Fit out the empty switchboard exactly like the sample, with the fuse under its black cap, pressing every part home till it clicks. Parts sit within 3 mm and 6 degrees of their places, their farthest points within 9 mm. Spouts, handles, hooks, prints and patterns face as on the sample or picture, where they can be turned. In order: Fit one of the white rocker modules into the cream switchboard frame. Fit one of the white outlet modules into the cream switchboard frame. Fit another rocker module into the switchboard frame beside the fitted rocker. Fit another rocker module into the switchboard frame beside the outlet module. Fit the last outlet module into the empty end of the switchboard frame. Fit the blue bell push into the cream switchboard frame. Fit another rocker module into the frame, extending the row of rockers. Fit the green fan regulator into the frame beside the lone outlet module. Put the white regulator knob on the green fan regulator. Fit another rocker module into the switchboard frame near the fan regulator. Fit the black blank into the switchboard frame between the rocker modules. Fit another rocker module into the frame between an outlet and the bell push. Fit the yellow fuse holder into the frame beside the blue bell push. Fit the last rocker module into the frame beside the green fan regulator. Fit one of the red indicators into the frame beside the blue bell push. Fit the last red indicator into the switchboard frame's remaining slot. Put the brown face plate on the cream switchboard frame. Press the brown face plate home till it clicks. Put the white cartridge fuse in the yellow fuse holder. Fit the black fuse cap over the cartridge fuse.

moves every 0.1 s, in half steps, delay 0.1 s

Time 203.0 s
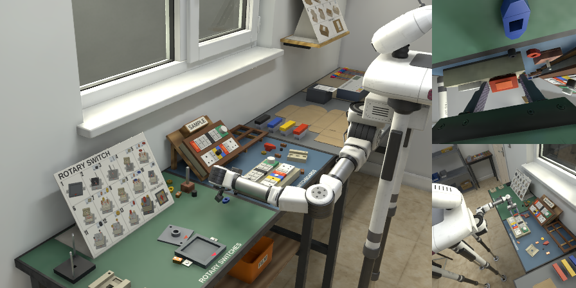C524 R533725661548551572417500556065e586695577

R500500500500500500460
R500500500500500500460
R500500500500500500460
hold
R500500500500500500490
R500500500500500500490
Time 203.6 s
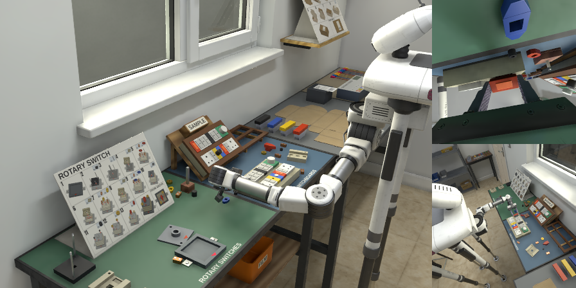C524 R533725661548551572417500556054e586695577

R500498500500500500490
R498490497
R496482493
R496476493495500503500
R497476495490500506500
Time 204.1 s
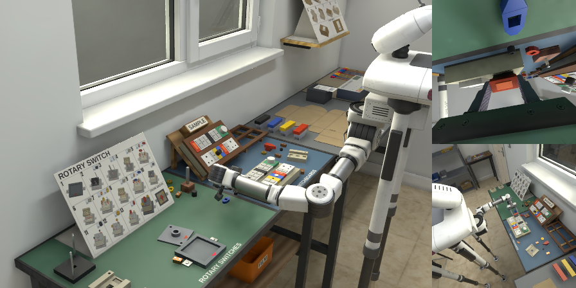C524 R532723660548551572417500556054e586694576

R497478495483500510500
R498482497480500514500
R499484498475500517500
R500486500472500519500
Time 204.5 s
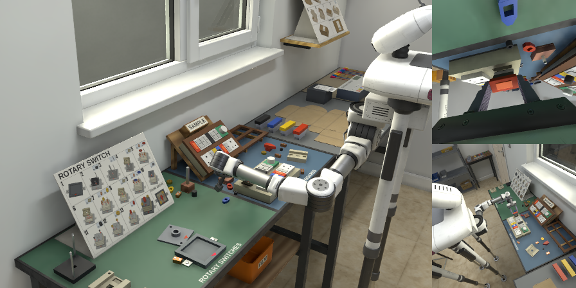C524 R532718659543564564417499556054e585687574

R502488503469500519500
R503492505469500519500e489440497
R504494507470500520500e490442499
R506496506470500520500e489442502
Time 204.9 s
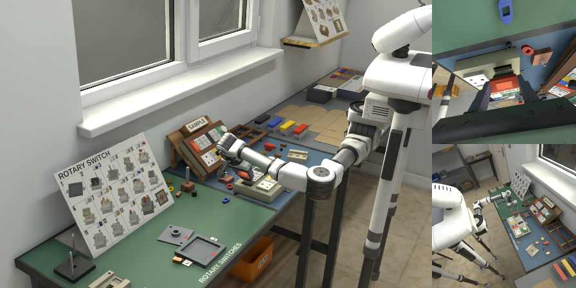C524 R532716660532582548417500556054e583675573

R507498508470500520500
R505498509470500520500
R505498509470500520500
R505498509472500519500
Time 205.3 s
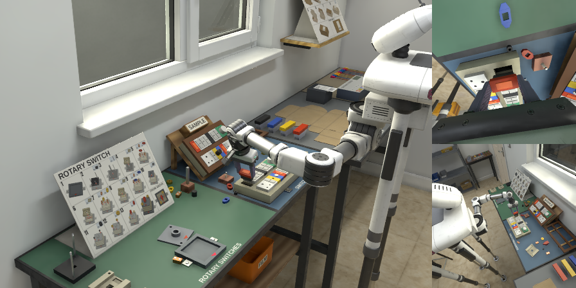C524 R534716661519594529417500556054e581664574

R505498509472500519500
R504498507471500517500
R503500505476500514500
R503502505481500511500
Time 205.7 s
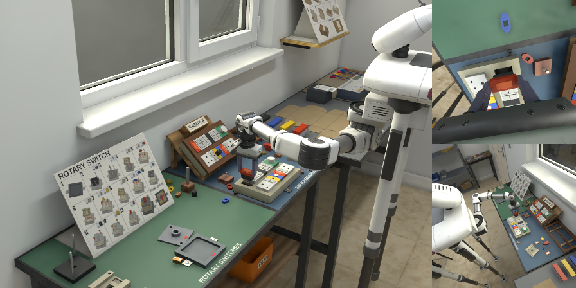C524 R535715663507599511417500556054e577653578

R502504503489500509500
R502506503494500506500
R500504500497500502500
R500502500
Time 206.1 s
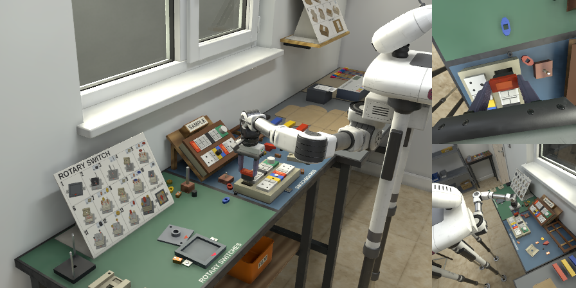C524 R535716664500600502417499556054e574648581

hold
hold
hold
R500506500497500502500
R500512500495500503500
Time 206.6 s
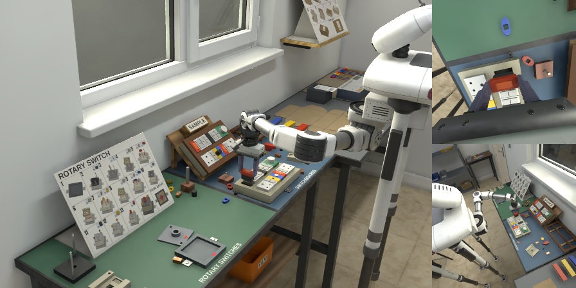C524 R535717664500600500417500556054e574648581

R500516500
R500520500
R499522498
R499522498
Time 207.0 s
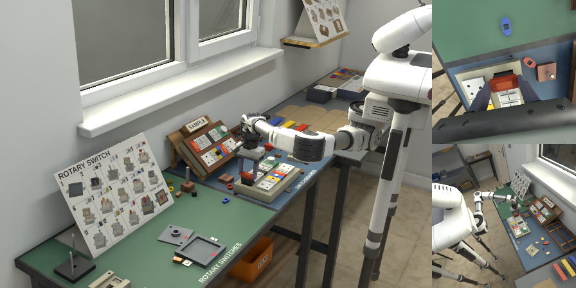C524 R535720664499600498417500556054e573649582

R500520500
R501520502
R500522500
R500526500
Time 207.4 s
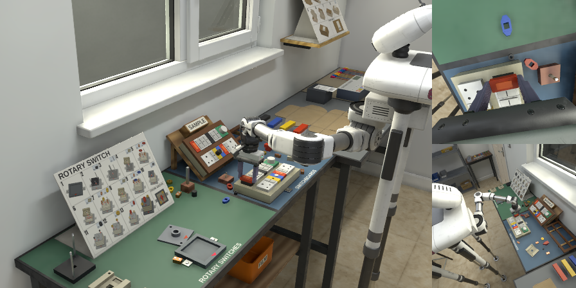C524 R535724663498600498417500556054e573651582

R500530500
R500530500
R500538500
R500544500499500498500
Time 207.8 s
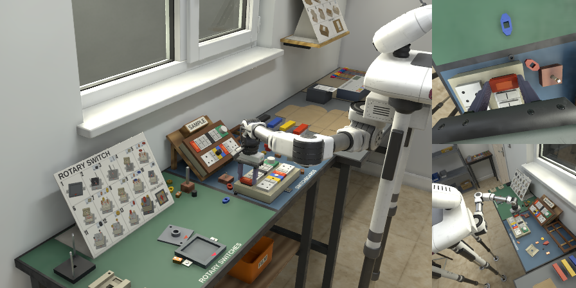C524 R535726663498600499417499556054e572652583

R502538499
hold
hold
R502516499
R502504499499500498510
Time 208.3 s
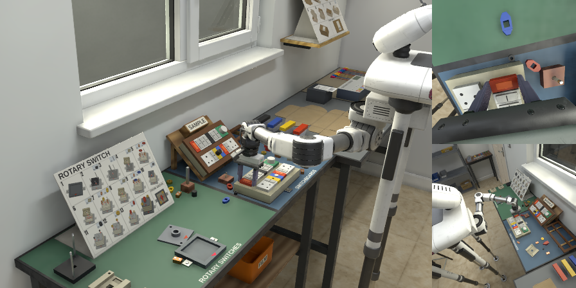C524 R535728664498600498417499556054e572653583

R502502499499500498509
R502500499
hold
R500500500
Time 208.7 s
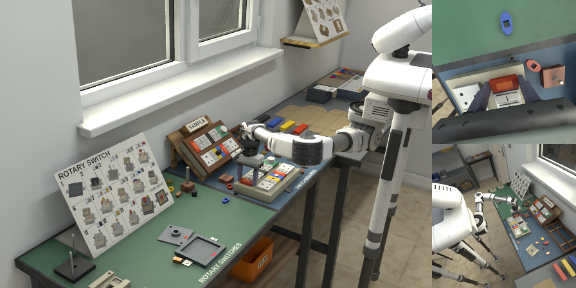C524 R535728663498600498417499556056e572652582

hold
hold
R500494500
R500484500
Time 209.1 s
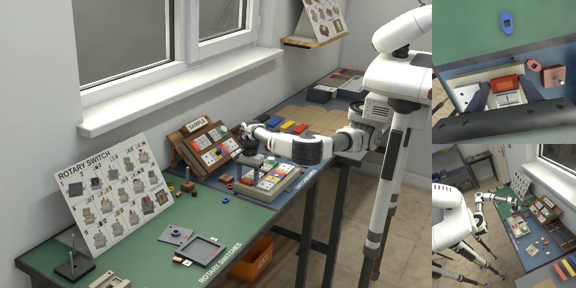C524 R535728663499600498417500556063e572652583

R500468500
R502460503500500500460
R510470517502500499460
R520486530503500498460
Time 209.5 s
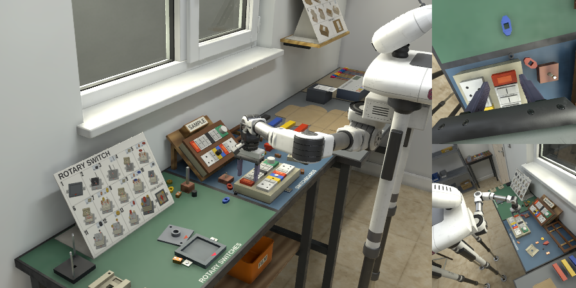C524 R535721664498600498417500556063e573649583

R519498528503500498461
R512502521
R506502510502500499500
hold
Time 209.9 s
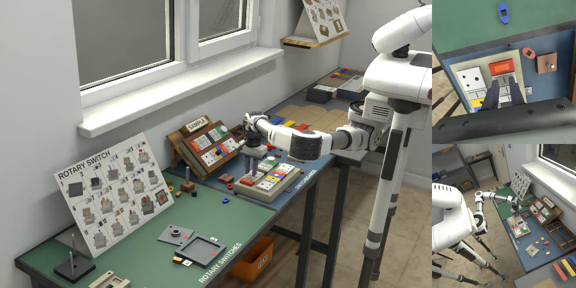C524 R539720669500600500417500556021e571649585

hold
hold
hold
R500506500
R500512500500502500500
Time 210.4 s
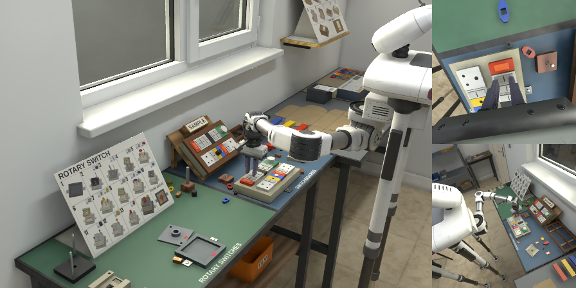C524 R539720669500600500417500556021e571649585

R500516500
R500516500
R500516500
R500516500
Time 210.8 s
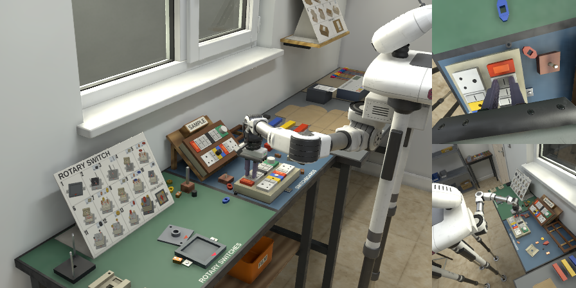C524 R539723669500600500418500557021e570650585

R500518500
R501524502
R501530502
R501536502
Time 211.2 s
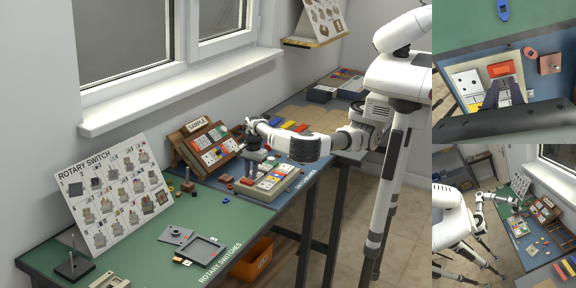C524 R539724669499600500418499557021e570651585

hold
hold
hold
R501520502
R501502502
